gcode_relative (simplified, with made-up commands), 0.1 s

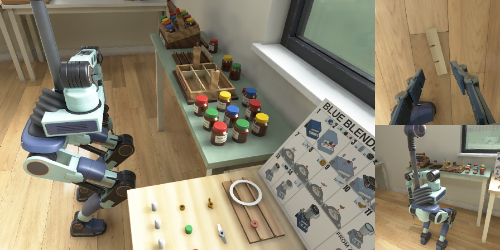R 43 389 197, 0 0 -100, 97 25 0, 56. Base. Camera 263 -1040 1395, 18 78 -60, 98 -19 4

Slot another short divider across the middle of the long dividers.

G91 G1 X0.1 Y0.1 Z-7.8
